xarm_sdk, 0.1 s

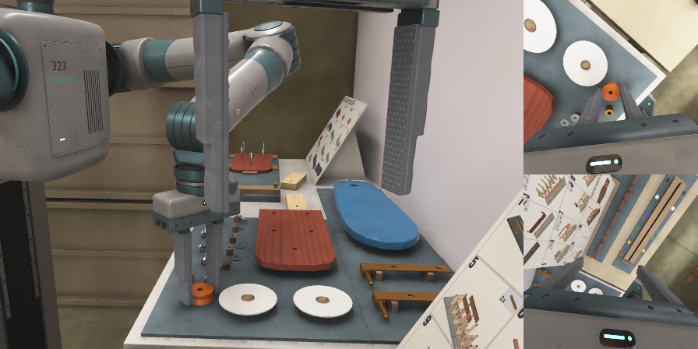R 619 -473 283, 0 0 -100, -86 -50 0, 128. L 430 -180 18, 0 0 -100, -58 -81 0, 41. Base. Camera 636 -765 360, -18 95 -24, 98 19 2
right.set_servo_cartesian([618.8, -473.1, 282.6, -180.0, 0.0, -59.8])
right.set_gripper_position(850)
left.set_servo_cartesian([430.2, -180.1, 18.0, -180.0, 0.2, -35.6])
left.set_gripper_position(271)
base.move(0.0, 0.0, 0.0)

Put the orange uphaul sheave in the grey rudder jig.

right.set_servo_cartesian([618.7, -472.9, 282.7, -180.0, 0.0, -59.8])
left.set_servo_cartesian([430.1, -167.0, 53.0, -180.0, 0.2, -35.6])
left.set_gripper_position(204)
base.move(0.0, -0.1, 0.0)
